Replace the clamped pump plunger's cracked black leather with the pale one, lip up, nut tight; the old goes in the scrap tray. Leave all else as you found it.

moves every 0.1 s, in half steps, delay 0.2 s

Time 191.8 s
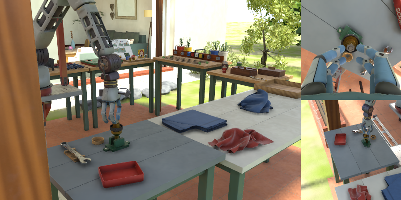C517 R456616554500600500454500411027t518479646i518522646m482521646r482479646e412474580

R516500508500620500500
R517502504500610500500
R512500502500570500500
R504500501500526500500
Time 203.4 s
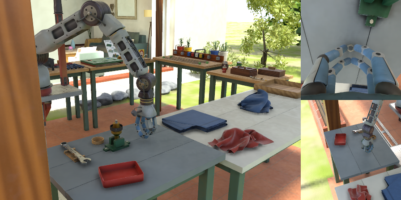C517 R494643566499600500425499567014t519485647i518515646m482506643r482494643e440505585

Ri502482493
Ri502482493
Ri502482493
Rt500509497i501486495m500494498r500506498
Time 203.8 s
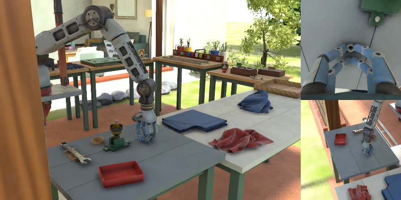C517 R494646566500600500425500567014t519485647i518515647m482506643r482494643e441508585

Rt500503499i500495498m500498499r500502499
Rt500499500i500501500m500501500r500499500
hold
Rt500499500m500501500r500499500
Ri500501500m500501500r500499500
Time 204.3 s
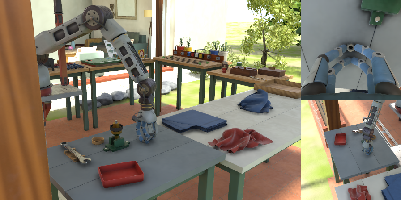C517 R494646566500600500425500567017t519483647i518517647m482507643r482493643e441508585

Rt500497500i500503500m500503500r500497500
Rt500494499i500506499m500508501r500491501
Rt500495499i500504499m500510502r500489502
Rt500498500i500502500m500510503r500490503
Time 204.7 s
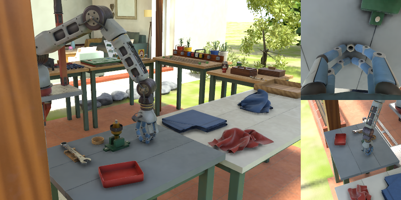C517 R494646566500600500425500567023t519480647i518519647m482510643r482490644e441508585

hold
Rm500504501r500496501
hold
hold
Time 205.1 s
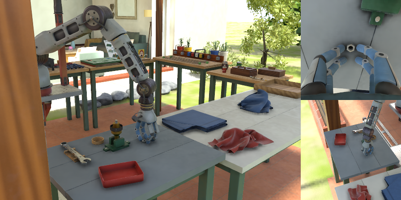C517 R494646566500600500425500567027t519478647i518522647m482520646r482480646e441508585

R498468499t500497500i500503500m500504500r500496500
R494436498500502500500t500494500i500506500m500507501r500493501
R478412492i500506500
R459410484500504500500r500496500
R439412476500506500500m500502500
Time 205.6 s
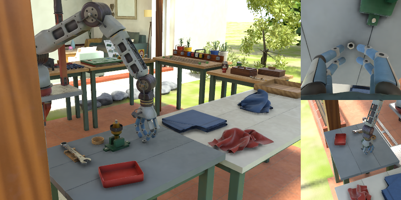C517 R493637566500600500426500567034t519474647i518525647m482525647r482475647e436498586

R429424473500506500500
R422430470499506502500
R420432471500506503500
R425440472502506501500
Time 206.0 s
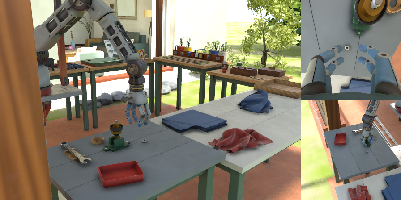C517 R480619561501600500429501570039t519472647i518528647m482528647r482472647e422481585

R433454474
R457486483499502502500
R481514492
R494518498
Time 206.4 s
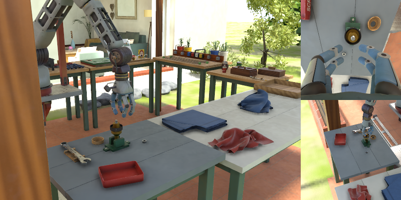C517 R465607555501600500431501573039t519472647i518528647m482528647r482472647e411472583

hold
R500500500
hold
R500504500
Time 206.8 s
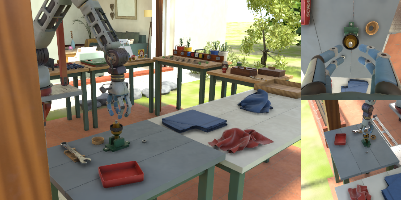C517 R463610555500600500431500573039t519472647i518528647m482528647r482472647e412473583

R502518501
R502534501
R503540500
R500538500
R500528500
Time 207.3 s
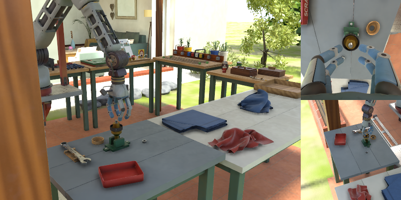C517 R464615555500600500431500573039t519472647i518528647m482528647r482472647e415476581

R500514500
R500504500
R500502500
hold
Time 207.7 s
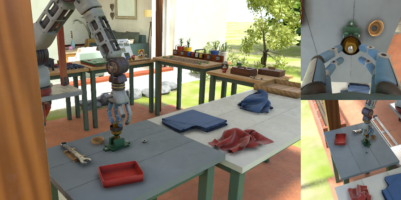C517 R464620555500600500431500573039t519472647i518528647m482528647r482472647e417479580

hold
Rt500502500i500498500m500498500r500502500
Rt500506500i500494500m500494500r500505500
Rt500509500i500491500m500491500r500509500
Rt500511500i500489500m500489500r500511500
Rt500506500i500494500m500494500r500505500
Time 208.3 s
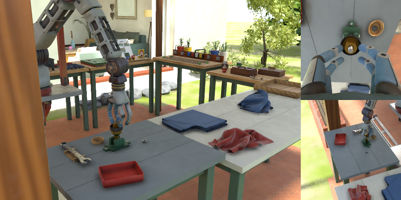C517 R464620555500600500431500573032t519476647i518525647m482525647r482475647e417479580

Rt500500499i500499499m500494500r500505500
Rt500506498i500492498m500496499r500503499
Rt500512496i500484495m500489496r500511496
Rt500517494i500478492m500483492r500517493
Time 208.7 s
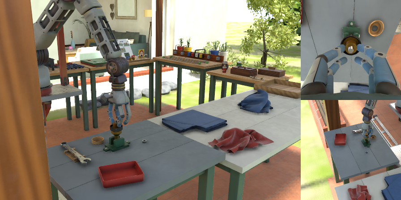C517 R464620555500600500431500573027t519479647i518522648m482516647r482483647e417479580

Rt500517493i500476490m500484492r500516492
Ri500475490r500511495
Rm500492496r500508496
Rt500516494i500476491
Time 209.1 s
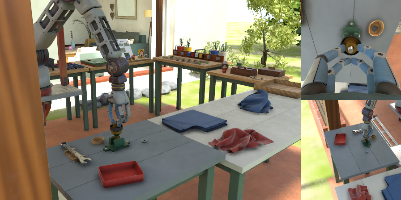C517 R464620555500600500431500573023t519481647i518521647m482505642r482494642e417479580

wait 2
R500472500
R500442500
R500416503
R506414512
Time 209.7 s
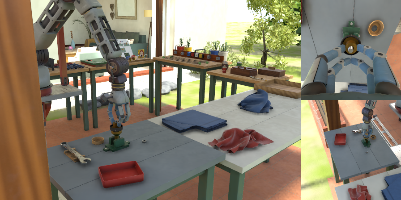C517 R464616555500600500431500573023t519481647i518521647m482505642r482494642e414475582

R516452541
R525506567502500501500
R531544579
R529556578
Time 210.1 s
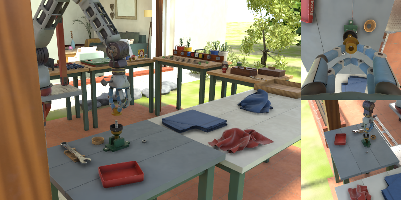C517 R466604561500600500432501573023t519481647i518521647m482505642r482494642e411470588

R527566574
R525572567
R520580555
R514586543
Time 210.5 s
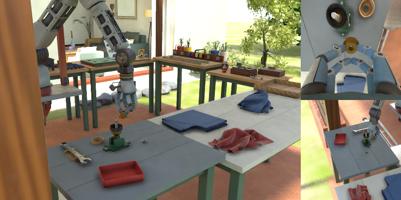C517 R472617577500600500432500573023t519481647i518521647m482505642r482494642e422478594

R511586527
R506578515
R502560507
R500540503
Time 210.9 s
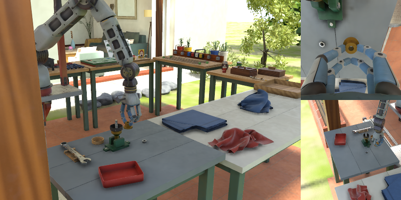C517 R475635585500600500431500573023t519481647i518521647m482505642r482494642e433490596

R500518500
R500504497
hold
hold
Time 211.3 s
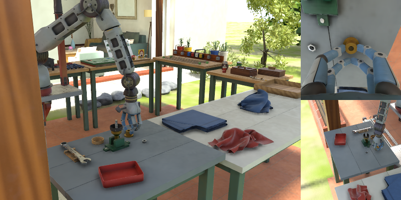C517 R475642586500600500431500573023t519481647i518521647m482505642r482494642e436494595

Rt500512496i500482494m500494498r500506498
Rt500504499i500494498m500498499r500502499
Rt500499500i500501500m500501500r500499500
hold
Rt500499500m500501500r500499500
Ri500501500
Rt500497500i500503500m500503500r500497500
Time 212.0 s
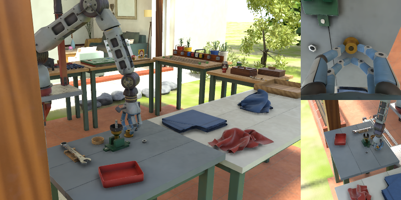C517 R475642585500600500431500573027t519480647i518523647m482507643r482492643e436494595

Rt500493499i500506499m500511501r500490501
Rt500493499i500506499m500516503r500485503
Rt500496499i500503499m500515503r500486503
Ri500500499m500511503r500490503
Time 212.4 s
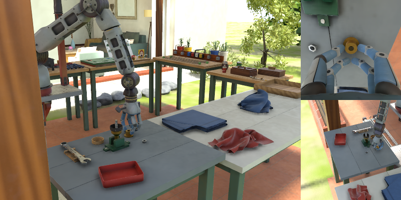C517 R475642585500600500431500573035t519475647i518526647m482513643r482487643e436494595

Ri500499500r500494501
hold
Rr500498500
Rm500501500
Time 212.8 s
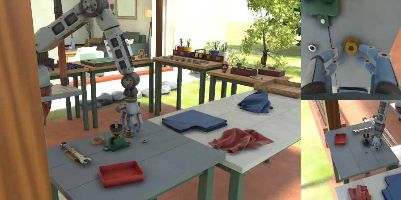C517 R475642585500600500431500573039t519473646i518528646m482526647r482475646e436494595

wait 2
R500474500t499496500i500504500m500505500r500495500
R500444500t499493500i500507500m500508500r500492500
R500418500t500490500i500510500m500511500r500489500
R498408496t500492500i500509500m500509500r500491500
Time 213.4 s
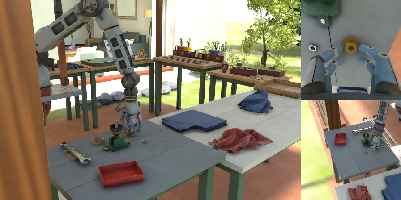C517 R475638585500600500431500573042t518471646i518529647m482529647r482471646e433490596

R491404482
R485412465
R474432443
R467454424
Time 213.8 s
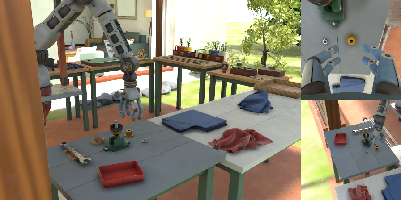C517 R474619583500600500431500573060t518462646i518538647m482538647r482462646e421477596

R463476413
R461492412
R463498418
R469500431
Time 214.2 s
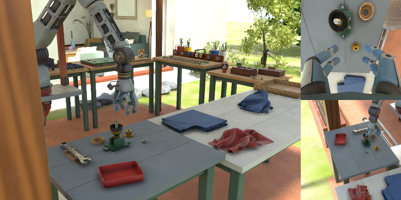C517 R467610566500600500432500573061t518461646i518539647m482539647r482461646e413473587

R478500448
R487500466
R493498484
hold
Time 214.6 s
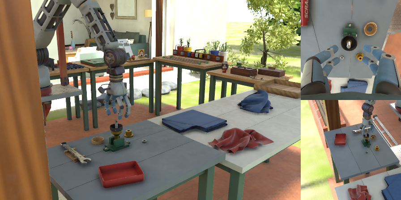C517 R461610553500600501432500573061t518461646i518539647m482539647r482461646e410473581

R500500500
hold
R500506500
R500526500
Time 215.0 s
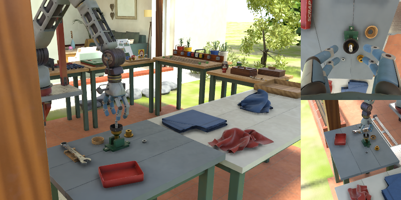C517 R460610552500600500431500573061t518461646i518539647m482539647r482461646e410473581

R502550501
R502562501
R499558502
R500538500
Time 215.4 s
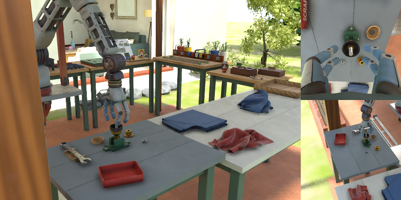C517 R461619552500600500431500573061t518461646i518539647m482539647r482461646e415478578

R500518500
hold
hold
hold
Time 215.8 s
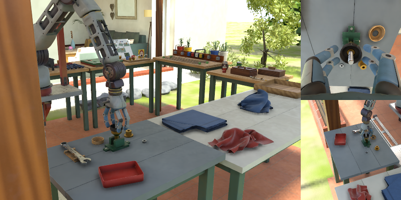C517 R460624552500600500431500573061t518461646i518539647m482539647r482461646e418481577

Rt500503500i500497500m500496500r500503500
Rt500507500i500493500m500493500r500507500
Rt500510500i500490500m500490500r500510500
Rt500504500i500496500m500497500r500503500
Rt500504499i500493499m500493498r500506499
Rt500507499i500489498m500488497r500511498
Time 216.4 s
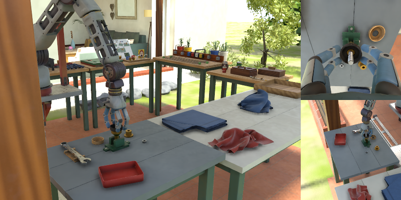C517 R460624552500600500431500573046t518469646i518531647m482531647r482469646e418481577

Rt500509498i500487497m500487497r500513497
Rr500511498
hold
Ri500491498
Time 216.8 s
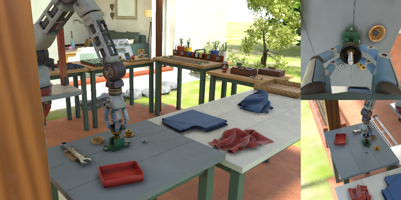C517 R460624552500600500431500573040t519472646i518528646m482527646r482472646e418481577

hold
R500484500
R500456500
R501428496500510500500
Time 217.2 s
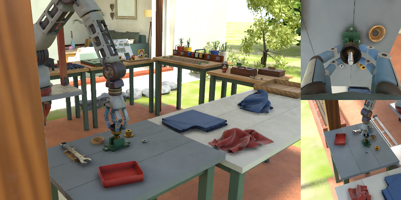C517 R460623552500600500431500573039t519472646i518527646m482527646r482473646e417480577

R501410486500526500500
R505428463500542500500
R511474429500556500500
R516518407502568501500
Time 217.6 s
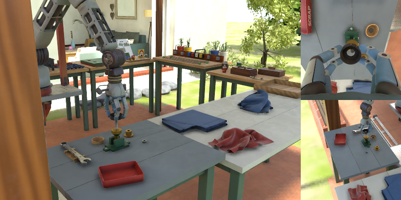C517 R461607548500600500445500584039t519472646i518527646m482527646r482473646e409472580

R517538403500576500500
R516546405500580500500
R516548405500584500500
R515546406498584499500
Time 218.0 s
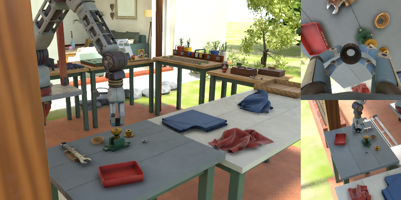C517 R464613528500600501497499600039t519472646i518527646m482527646r482473646e413482568

R515546406498584499500
R515546406500582500500
R516548405500578500500
R514544410498568499500
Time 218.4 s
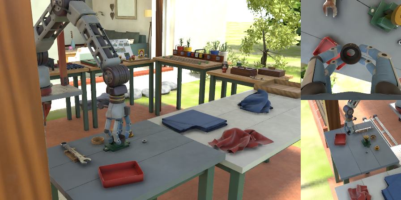C517 R467623508500600501556499583039t519472646i518527646m482527646r482473646e416497555

R512540419498554499500
R511530436498540499500
R509522454498526499500
R504512473498514499500
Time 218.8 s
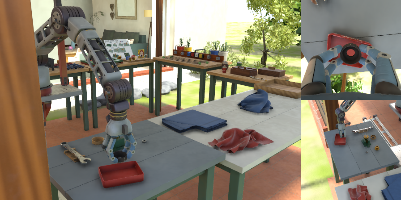C517 R470632490500600501585500553039t519472646i518527646m482527646r482473646e418512545

R502506488
hold
hold
hold
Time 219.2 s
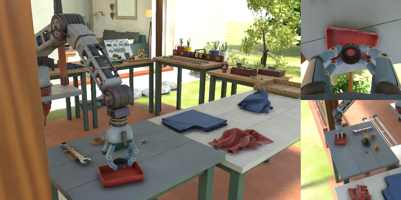C517 R471634487500600500588500547039t519472646i518527646m482527646r482473646e418516543

R500520503
R499542504
R500550503
R499544502499500502500
R500530500
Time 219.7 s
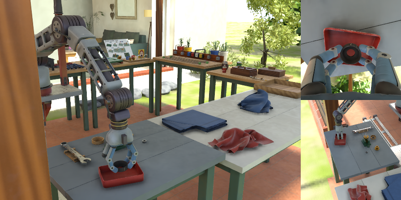C517 R471639487500600500588500547039t519472646i518527646m482527646r482473646e419520542

R500516500500500500500
hold
R500502500
hold
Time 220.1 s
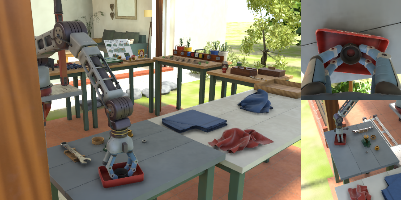C517 R471645487500600500588500547039t519472646i518527646m482527646r482473646e420524542

hold
Rt500503499i500496499m500496499r500505499
Rt500499500i500499500m500499500r500501500
Ri500501500m500501500r500499500
Rt500499500
Rt500499500i500501500m500501500r500499500
Rt500499500i500501500m500501500r500499500
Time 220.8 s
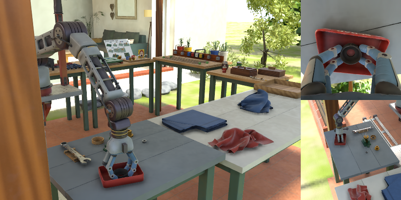C517 R471645487500600500588500547042t519471646i518529646m482528646r482471646e420523542

Rt500496500i500504500m500504500r500496500
Rt500495500i500505500m500505500r500495500
Rt500496500i500504500m500504500r500496500
Rt500499500m500503500
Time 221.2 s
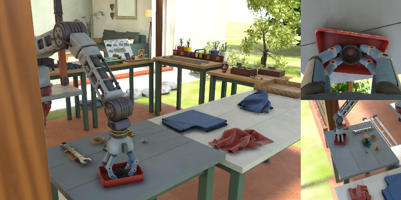C517 R471645487500600500588500547049t519467646i518532646m482532646r482468646e420524542

Rt500500501
Rt500500501m500501501r500499501
Ri500501501
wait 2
R500470500t500496500i500503500m500503500r500497500
R499436502500498500500i500504500m500504500r500496500
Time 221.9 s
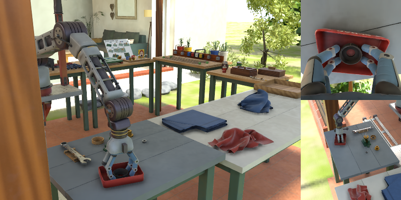C517 R471645487500600500588500547053t519466647i518535647m482535647r482465647e420524542

R496410512500494500500t500496500m500504500
R489406527502490501500
R478416552500488500500
R468438574500486500500
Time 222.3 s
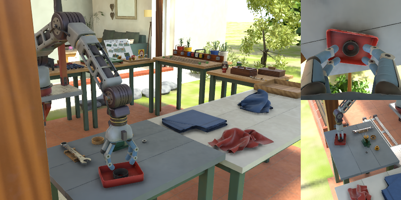C517 R470628490500600500586500551061t519461647i518538647m482538647r482462647e417510546

R461458589502484501500
R457470594502484501500
R456474598502482501500
R456474598500482500500
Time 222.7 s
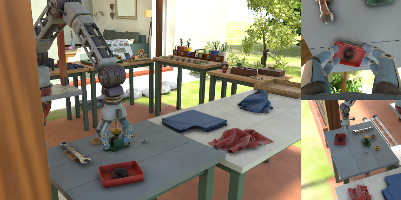C517 R462618508500600500580500560061t519461647i518539647m482538647r482462647e412490556

R457476597500482500500
R457476597502480501500
R457476597502480501500
R457474597502482501500
